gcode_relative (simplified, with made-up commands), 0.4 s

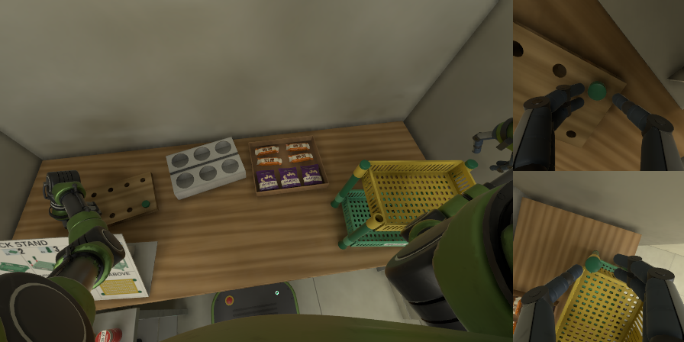R 375 -728 372, 6 -28 -96, -93 -37 5, 44, tips 0 -32 145, 12 30 147, -12 30 147. L 485 594 56, 2 -3 -100, -58 81 -3, 39, tips 0 29 145, 12 -28 147, -12 -28 147. Base. Camera 101 -11 931, 50 -7 -86, -14 -99 0

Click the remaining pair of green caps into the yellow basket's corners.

T1 G91 G1 X-14.4 Y19.2 Z9.9 A-24.5 B3.8 C24.5 S43.8
T2 G91 G1 X0.0 Y0.4 Z-6.9 A0.0 B0.0 C0.0 S25.8
T2 M100 (thumb) 0.0 -3.9 0.0
T2 M100 (index) 0.0 5.1 0.0
T2 M100 (middle) 0.0 5.1 0.0
